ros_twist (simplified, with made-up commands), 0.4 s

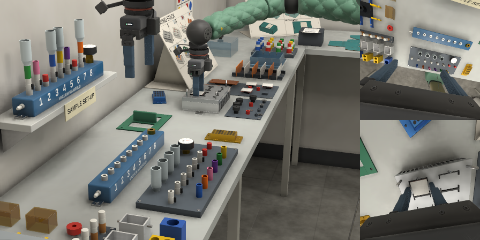R 755 -151 59, 0 0 -100, 1 -100 0, 47. L 693 556 329, 0 0 -100, 0 -100 0, 110. Base. Camera 195 1803 678, 29 -90 -34, -95 -31 0

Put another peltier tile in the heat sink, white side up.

right_twist: {linear: {x: -0.031, y: -0.074, z: 0.084}, angular: {x: 0.00, y: 0.00, z: 0.01}}
right_gripper: {position: 0.048}
left_twist: {linear: {x: 0.002, y: 0.001, z: -0.001}, angular: {x: 0.00, y: 0.00, z: 0.00}}
left_gripper: {position: 0.110}
cmd_vel: {linear: {x: 0.000, y: 0.000}, angular: {z: 0.000}}
